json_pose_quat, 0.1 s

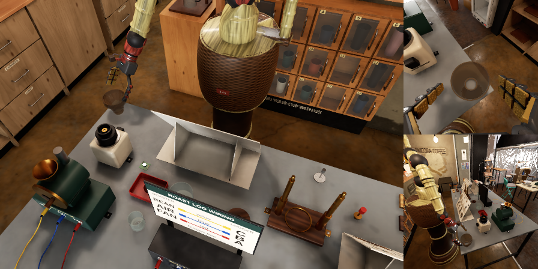R 344 -481 117, 48 -30 -82, -53 -85 0, 132. Camera 1122 297 1062, -57 -25 -78, -38 92 -2
{"arm": {"position": [0.344, -0.481, 0.117], "rotation": [0.081, 0.918, -0.263, 0.287], "gripper": 0.132}}

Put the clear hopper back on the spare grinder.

{"arm": {"position": [0.355, -0.487, 0.099], "rotation": [0.080, 0.918, -0.262, 0.287]}}
